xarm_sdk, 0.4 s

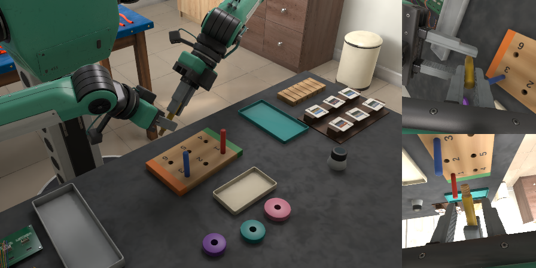R 565 -29 971, 2 71 -71, -100 4 1, 36. L 567 2 991, -4 -70 -71, -14 71 -69, 13. Camera 1118 -447 1464, -57 55 -61, 71 71 -3
right.set_servo_cartesian([564.6, -29.1, 970.8, 179.3, 45.1, -93.0])
right.set_gripper_position(276)
left.set_servo_cartesian([566.5, 1.6, 991.0, -135.7, -7.1, -175.8])
left.set_gripper_position(99)

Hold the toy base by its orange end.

right.set_servo_cartesian([564.0, -45.0, 978.0, 179.5, 44.1, -92.8])
left.set_servo_cartesian([564.7, 20.0, 992.4, -141.7, -11.6, -168.6])
left.set_gripper_position(3)
